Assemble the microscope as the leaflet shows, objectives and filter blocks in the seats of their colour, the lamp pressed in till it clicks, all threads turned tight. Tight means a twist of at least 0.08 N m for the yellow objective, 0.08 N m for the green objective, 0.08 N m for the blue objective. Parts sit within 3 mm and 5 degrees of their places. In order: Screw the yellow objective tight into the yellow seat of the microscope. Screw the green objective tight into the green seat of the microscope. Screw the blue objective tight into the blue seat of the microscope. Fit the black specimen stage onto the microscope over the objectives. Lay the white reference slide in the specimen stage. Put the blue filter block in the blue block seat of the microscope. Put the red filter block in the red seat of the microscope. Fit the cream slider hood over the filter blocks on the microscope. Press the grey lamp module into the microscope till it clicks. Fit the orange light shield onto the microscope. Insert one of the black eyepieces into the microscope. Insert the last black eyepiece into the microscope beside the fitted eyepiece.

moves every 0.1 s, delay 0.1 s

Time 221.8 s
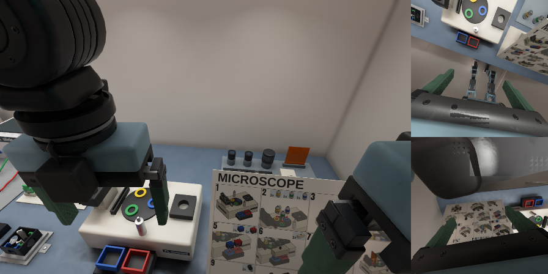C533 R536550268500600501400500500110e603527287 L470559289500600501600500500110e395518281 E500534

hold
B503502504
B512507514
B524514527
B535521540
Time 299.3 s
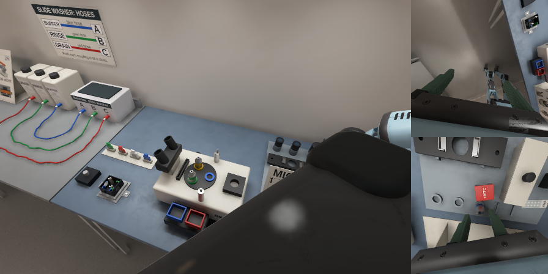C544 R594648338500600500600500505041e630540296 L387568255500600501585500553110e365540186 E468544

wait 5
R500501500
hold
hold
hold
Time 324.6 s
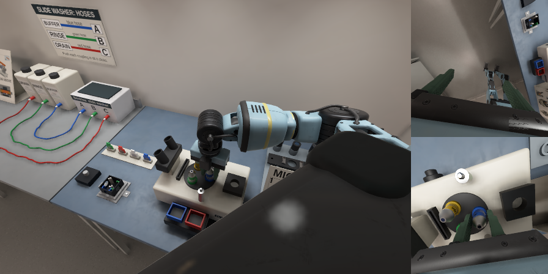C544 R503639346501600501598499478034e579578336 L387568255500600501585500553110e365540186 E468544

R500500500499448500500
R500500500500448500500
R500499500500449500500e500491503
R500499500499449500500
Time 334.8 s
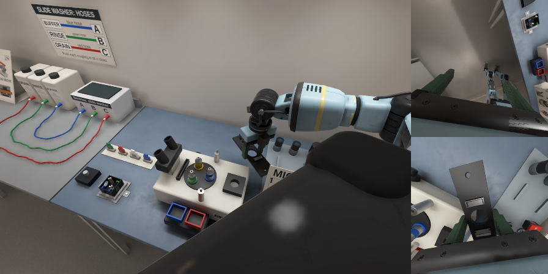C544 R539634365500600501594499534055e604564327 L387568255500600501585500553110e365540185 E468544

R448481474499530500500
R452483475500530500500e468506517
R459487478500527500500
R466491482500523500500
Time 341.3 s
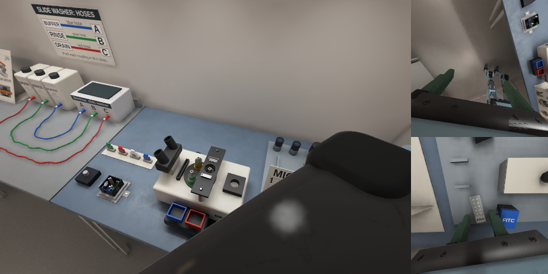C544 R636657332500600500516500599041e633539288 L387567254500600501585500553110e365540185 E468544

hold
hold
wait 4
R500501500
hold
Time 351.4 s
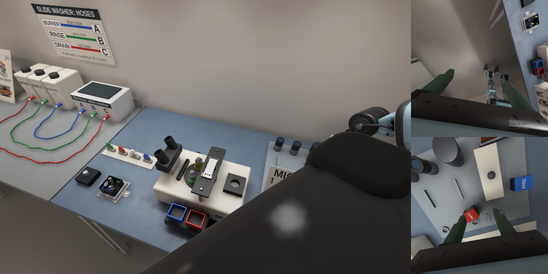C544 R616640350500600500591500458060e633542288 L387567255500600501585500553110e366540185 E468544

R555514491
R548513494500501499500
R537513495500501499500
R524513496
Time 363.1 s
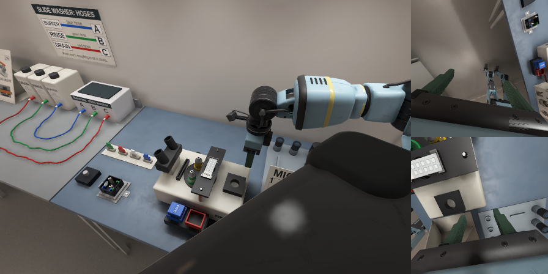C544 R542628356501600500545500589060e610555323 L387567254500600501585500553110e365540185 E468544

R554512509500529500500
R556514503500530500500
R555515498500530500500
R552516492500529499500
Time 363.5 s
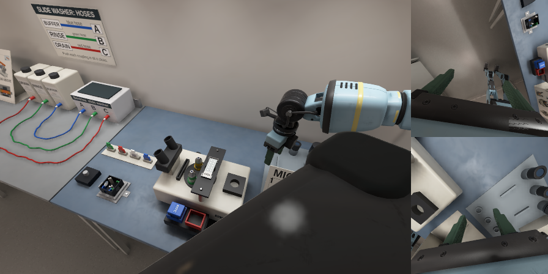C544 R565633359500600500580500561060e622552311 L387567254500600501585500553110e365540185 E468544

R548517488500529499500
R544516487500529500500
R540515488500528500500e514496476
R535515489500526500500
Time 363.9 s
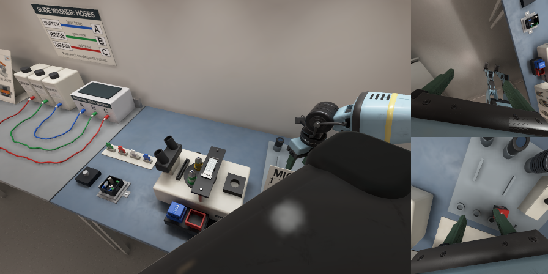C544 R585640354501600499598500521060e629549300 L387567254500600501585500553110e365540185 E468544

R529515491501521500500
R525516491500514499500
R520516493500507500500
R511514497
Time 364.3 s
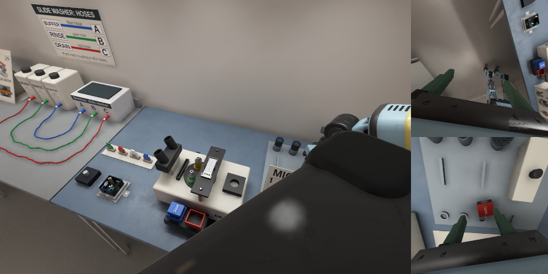C544 R597647350501600500600499493060e630549296 L387568255500600501585500553110e365540186 E468544

R504510499
R500506500
R500503500
hold
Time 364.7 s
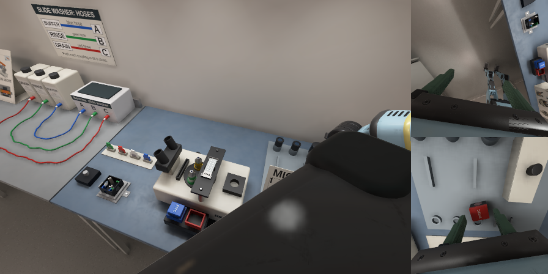C544 R599651349500600500600500493060e630549297 L387568255500600501585500553110e365540186 E468544

hold
R499509499
R499518497
R500519497
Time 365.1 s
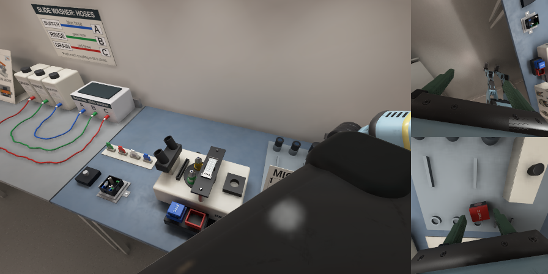C544 R599653349500600500600500493060e630549298 L387568255500600501585500553110e365540186 E468544

R500514499500500500460
R500508500500500500460
R500502500500500500460
R500500500500500500460
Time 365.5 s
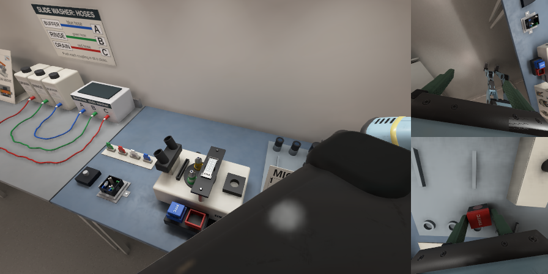C544 R599659349500600500600500493045e628551301 L387568255500600501585500553110e365540186 E468544

R500499500500500500490
R500493500500500500490
R498486501500499500490
R489480503500491500500
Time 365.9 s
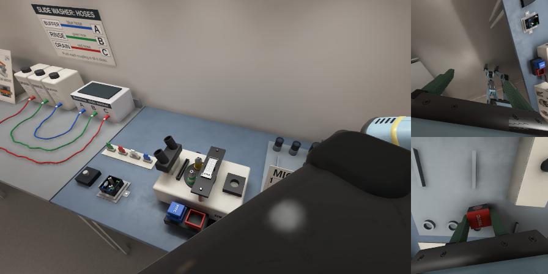C544 R599658349500600500600500493043e628550301 L387568255500600501585500553110e365540185 E468544

R478476506500483500500
R469472508500476500500
R465469509500472500500
R464469507500471500500
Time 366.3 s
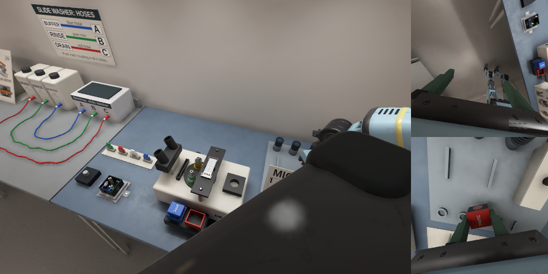C544 R589646351500600500598500521043e628550301 L387568255500600501585500553110e365540186 E468544

R464471505500470500500
R464472504500470500500
R464474502500470500500
R465476500500471500500
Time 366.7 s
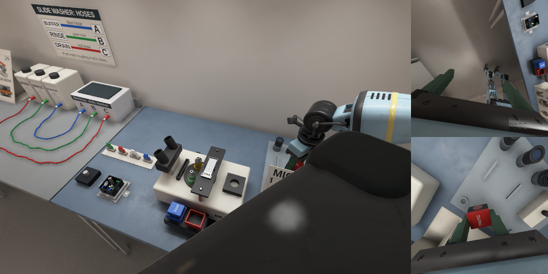C544 R575635353501600500582499557043e626550304 L387568255500600501585500553110e365540186 E468544

R465477499499471500500
R463477497499471500500
R460477494500470501500
R456478490500470501500
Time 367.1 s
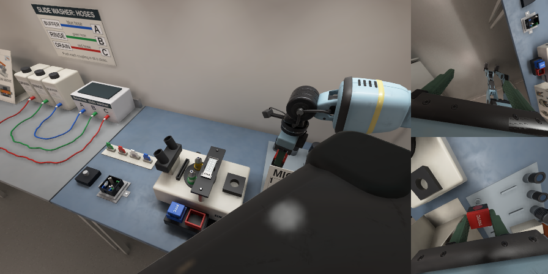C544 R557623353501600500545500589043e620552313 L387568255500600501585500553110e365540186 E468544

R453479487500471500500
R452483483500471500500e473500528
R453486479500470500500
R455490475500470500500
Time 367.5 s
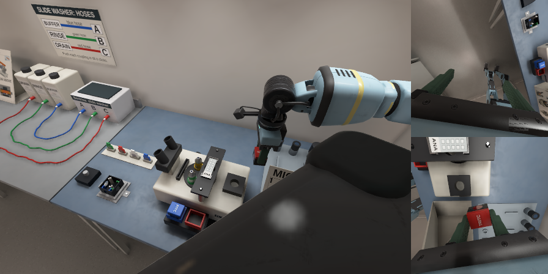C544 R537615346500600501501499600043e608553325 L387568255500600501585500553110e365540186 E468544

R456494471499471500500
R457497470499471500500
R458499469499471501500e460501523
R461502471499471501500
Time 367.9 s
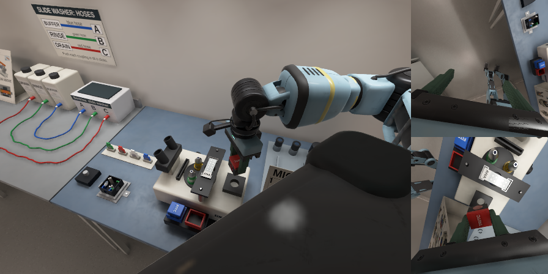C544 R518613334501600500458500591043e592554336 L387568255500600501585500553110e365540186 E468544

R464504473500470501500
R468506476500470501500
R471509478500472500500
R470518478500476500500
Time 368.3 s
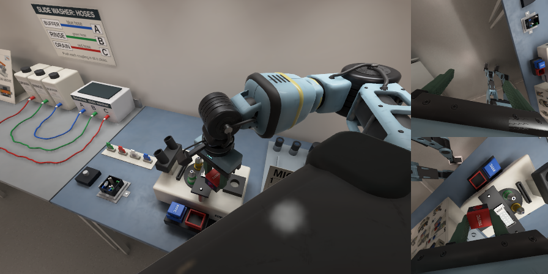C544 R503615323500600500423500563043e575556342 L387567255500600501585500553110e365540186 E468544

R470528478499481500500e460514507
R479539483499485501500e471519502
R489545491500489501500e484523499
R497540497500492501500e493520497
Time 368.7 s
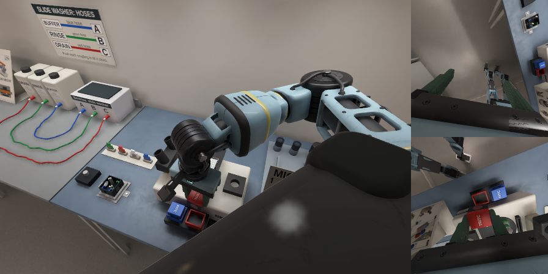C544 R493628314501600500408501540043e562564343 L387567254500600501585500553110e366540185 E468544

R500530500500495500500
R500518500
R500512499
R500506500
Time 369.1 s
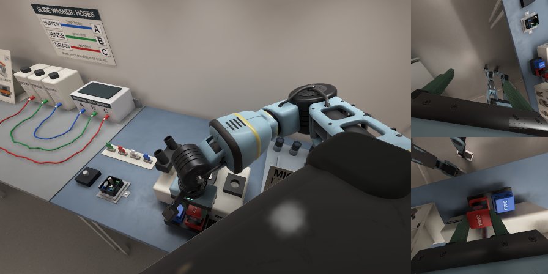C544 R492640314501600500406501534043e561569342 L387567254500600501585500553110e365540185 E468544

R500503501
hold
hold
hold
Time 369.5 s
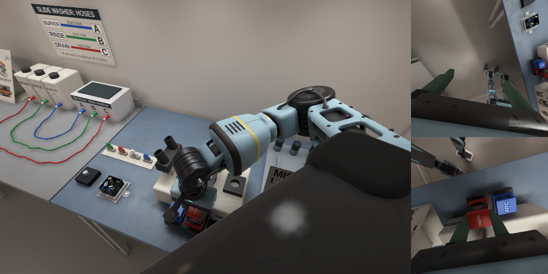C544 R492641314501600500406501534043e561569342 L387567254500600501585500553110e366540185 E468544

R500501500500499500500
R499503500501499501500
R499505499
R500505499
R500505500
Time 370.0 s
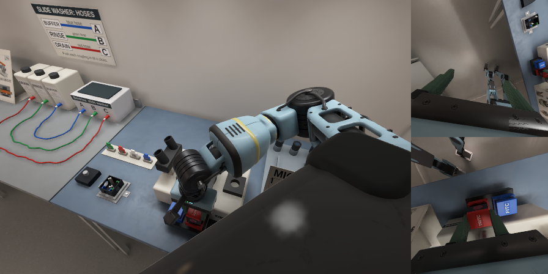C544 R492643314500600501406500533043e561570342 L387567254500600501585500553110e365540185 E468544

R500505500
R500505500
R500504500
R499504500
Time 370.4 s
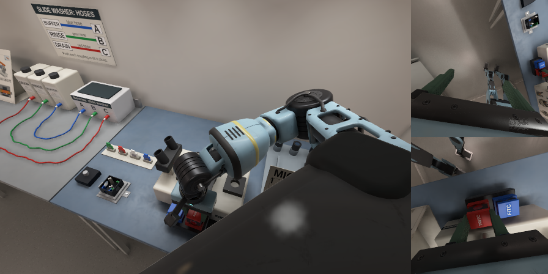C544 R492645314500600501406500533043e561571342 L387567254500600501585500553110e365540185 E468544

R499505500
R500505500
R500505500
R500505500
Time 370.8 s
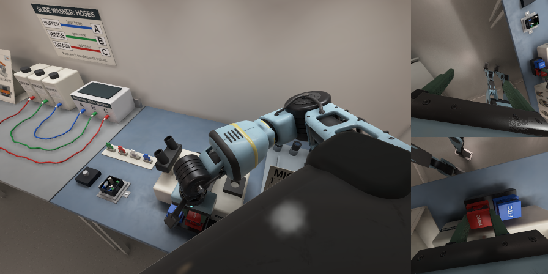C544 R491647314500600501406499533043e561573341 L387567254500600501585500553110e365540185 E468544

R500505500
R500504500
hold
hold
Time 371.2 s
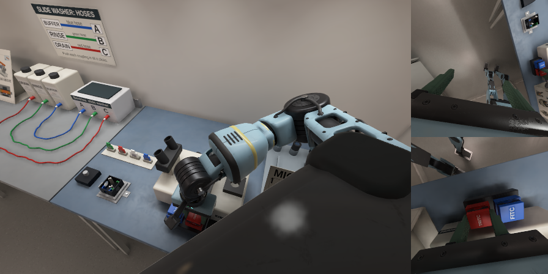C544 R491649314500600501406500533043e560574341 L387567254500600501585500553110e365540185 E468544

R500500500500500500510
R500500500500500500509
hold
hold
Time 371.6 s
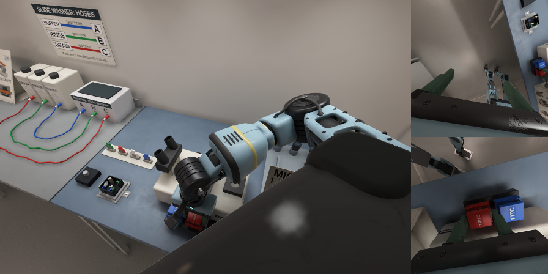C544 R491649314500600501406500533052e560574341 L387567254500600501585500553110e365540185 E468544

hold
R500493500
R500484500
R500471500
R501461501500501500500
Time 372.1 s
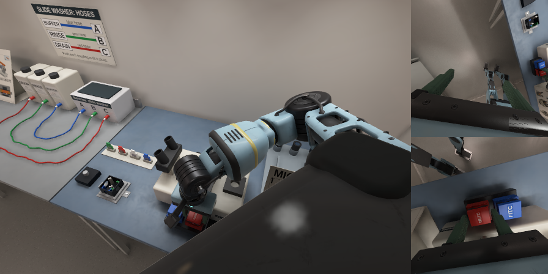C544 R491644314500600501406500533052e561570342 L387567254500600501585500553110e365540185 E468544

R509455506500502500500
R521453513500503500481
R534460521500505499500e543472496
R544471526500507499500e554476489
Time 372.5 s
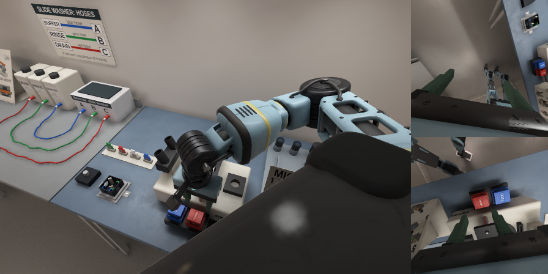C544 R498625318499600501407499537044e573559342 L387567254500600501585500553110e366540185 E468544

R549481529499508500500e560483482
R552489531499507500500
R552493532500506500500
R552494532501506500500
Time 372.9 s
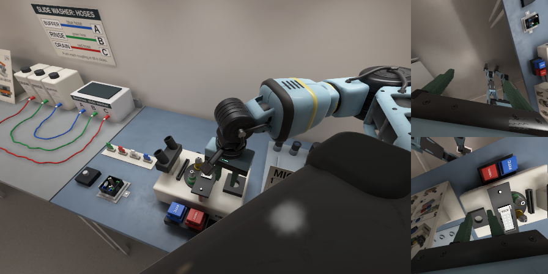C544 R516618329499600500411500546033e593555335 L387567254500600500585500553110e365540185 E468544

R553497531500506499500
R554498530500506499500
R554499530500507499500
R555500528500507500500
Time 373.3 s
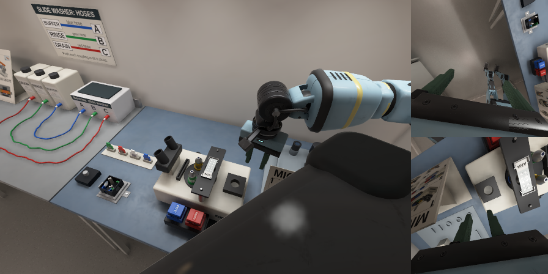C544 R540616342500600500415500553033e613552321 L387567254500600501585500553110e366540185 E468544

R556501526500507500500
R557503524501506499500
R557505521501506499500
R558507519500506500500e515500476
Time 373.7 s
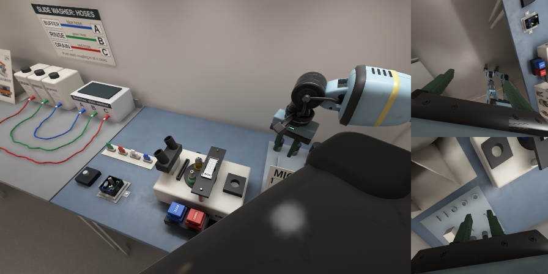C544 R567617354500600500422500562033e626549304 L387567254500600501585500553110e365540185 E468544

R559508516500506500500
R559510513500506500500
R560515509500506499500
R559516507500506499500
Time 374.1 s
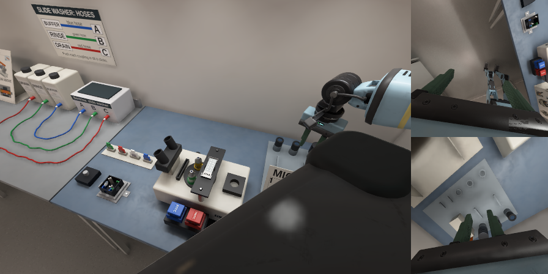C544 R592621361499600499428500569033e631550295 L387568255500600501585500553110e365540186 E468544

R558519506500507499500
R557522505500507499500
R551527504501506500500e500503500
R543531503501504500500e498505505
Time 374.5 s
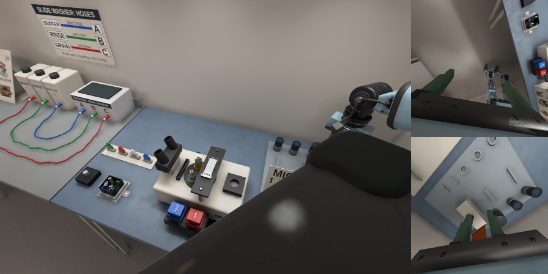C544 R618630363500600499435500576033e632549293 L387568255500600501585500553110e365540186 E468544

R529530503500503499500e496506509
R515526502
R506520500
R502514499
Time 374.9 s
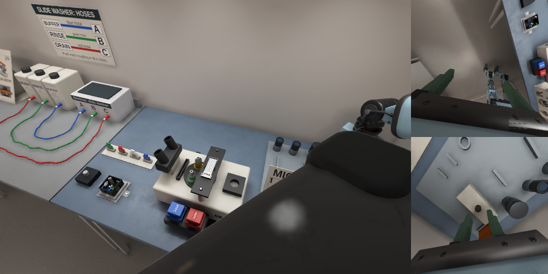C544 R628643364500600499438501578033e630551297 L387568255500600501585500553110e365540186 E468544

R500507500
R499504500
R499502500
hold
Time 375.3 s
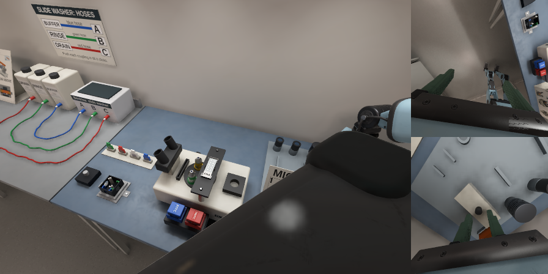C544 R629646364500600499438501578033e629552298 L387568255500600501585500553110e365540186 E468544

hold
R499508498
R499516497
R499517498
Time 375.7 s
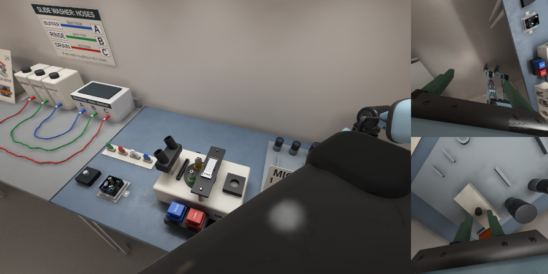C544 R628648364500600499438501578033e629552300 L387568255500600501585500553110e365540186 E468544

R500513499500500500467
R500507499
hold
R500501500
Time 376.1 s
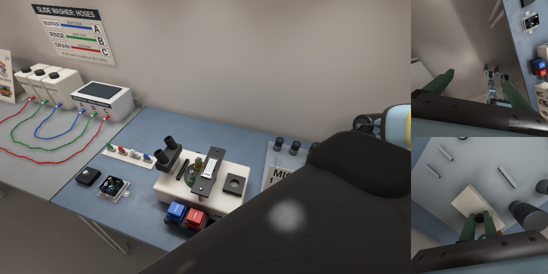C544 R628653363500600499438501578017e628552301 L387568255500600501585500553110e365540186 E468544

R500500500
R500495500
R498487500
R491474499501503501500
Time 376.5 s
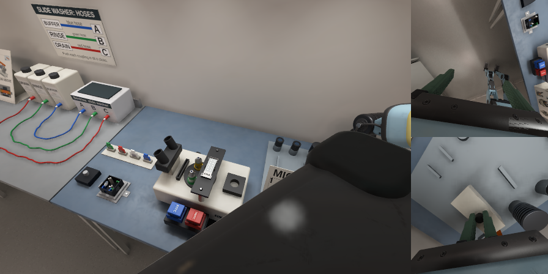C544 R628650363500600499438501578017e628552300 L387568255500600501585500553110e365540185 E468544

R480464497500506501500
R465463494500511500500e508496482
R451467491500515500500e505497488
R444473490500518500500e502499495
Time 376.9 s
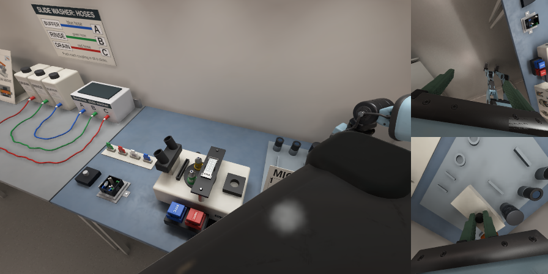C544 R614635360500600500451500587017e632549292 L387567254500600500585500553110e365540185 E468544

R441477489499519500500e499500503
R440481489499519501500e497501508
R440484488499518501500
R439485486499516500500
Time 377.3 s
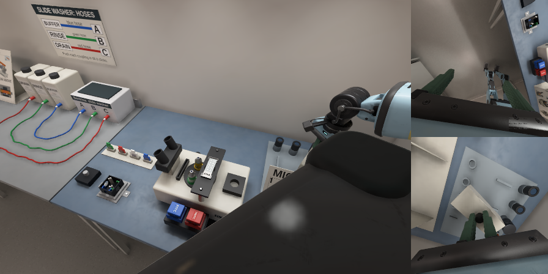C544 R591627357500600500473500596017e631550294 L387568255500600501585500553110e365540185 E468544

R439485485500516500500
R440485484500516500500
R441485483499516501500
R441485482499517501500
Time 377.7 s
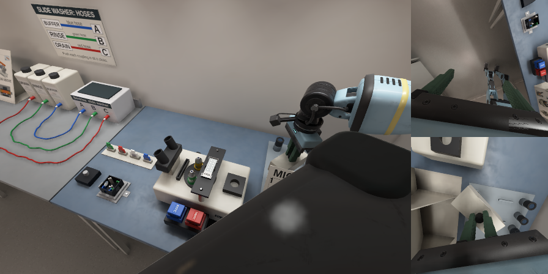C544 R562620349500600500499500600017e625550307 L387567254500600501585500553110e365540186 E468544

R441486480500517500500
R442486478500517500500
R442486478500518500500e464500538
R442486477499518500500e457498539
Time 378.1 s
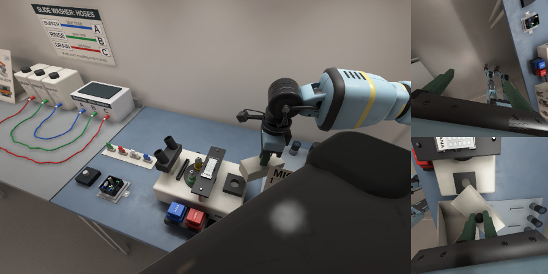C544 R540614341500600500521500598017e616552318 L387567254500600501585500553110e365540186 E468544

R443486476499517500500e453497537
R444487475500517500500e447498534
R443488475500517500500e442497531
R443491474500519500500e438498527
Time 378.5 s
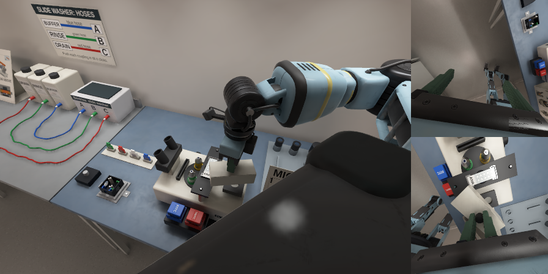C544 R512608330500600500548500588017e588551338 L387568255499600501585500553110e365540186 E468544

R443496475500521500500e436499522
R445508476500519500500e436505515
R450521478500516501500e442512508
R467535484500511501500e462519503
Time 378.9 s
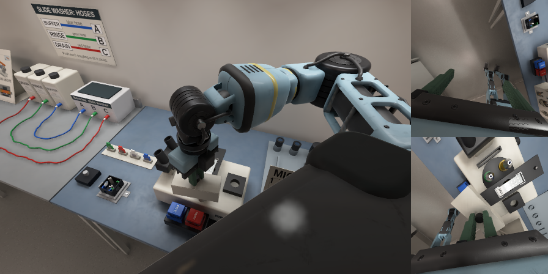C544 R491609320500600500568500573017e567551344 L387567254500600501585500553110e366540186 E468544

R485545492499507501500e482524499
R497541498499504500500
R501530500500503500500
R500520500
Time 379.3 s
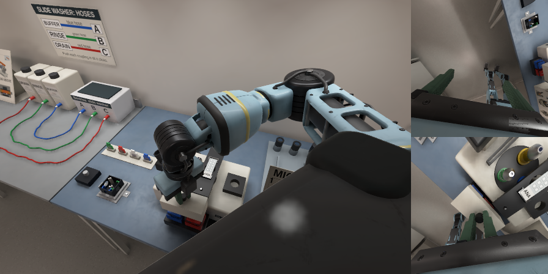C544 R484627317500600500575500566017e555561344 L387567254500600501585500553110e365540185 E468544

R500512500
R500506500
R501503501
hold
